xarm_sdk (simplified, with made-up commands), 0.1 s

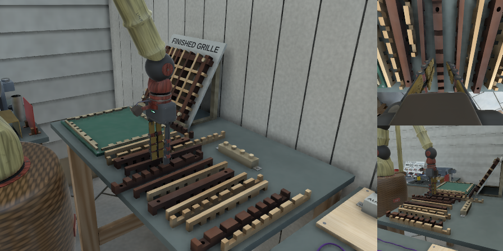R 463 156 918, 1 0 -100, 41 -91 1, 36. Base. Camera 277 -703 1386, 28 88 -39, 96 -29 2
arm.set_servo_cartesian([462.9, 156.0, 917.7, 179.7, -0.2, 23.9])
arm.set_gripper_position(232)
base.move(0.0, 0.0, 0.0)

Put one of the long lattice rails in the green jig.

arm.set_servo_cartesian([462.3, 156.0, 890.1, 179.7, -0.1, 24.0])
base.move(0.0, -0.1, 0.0)
